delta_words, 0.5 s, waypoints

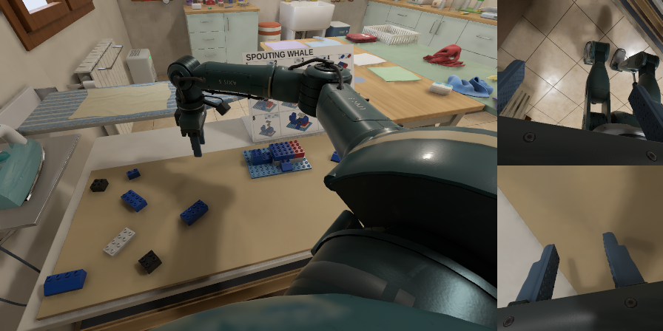R -142 393 509, 0 100 0, 0 0 -100, 47. L -391 182 -91, 0 100 0, 71 0 71, 110. Base. Head -45 43. Camera 1308, 0 68 74, 100 0 0

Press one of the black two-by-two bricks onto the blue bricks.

R left 81 down 11 near 8 cw 7 L right 0 tipaway 0 B500500500
